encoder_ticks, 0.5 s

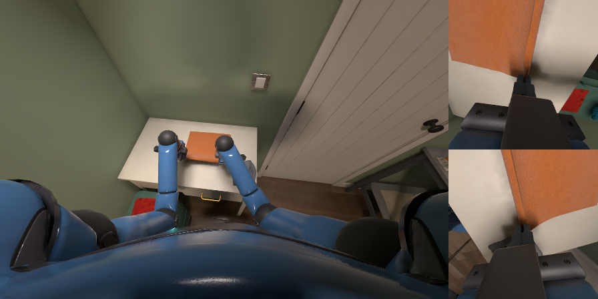R joints -32 13 99 -6 -105 -54, 477 6 920, 16 -2 -99, 98 -10 16, 4. L joints 5 7 107 2 -105 -99, 499 242 919, 16 -2 -99, -98 9 -16, 4. Torso joints 737. Base. Head 1 58. Camera 100 2 1649, 53 1 -85, 2 -100 0
1684,2196,3174,1982,859,1430,4,2100,2122,3269,2067,858,919,4,737,0,0,2048,2064,2708

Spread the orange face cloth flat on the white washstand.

1652,2136,3162,2048,844,1484,6,2111,2046,3268,2049,833,901,1,737,0,0,2048,2064,2708
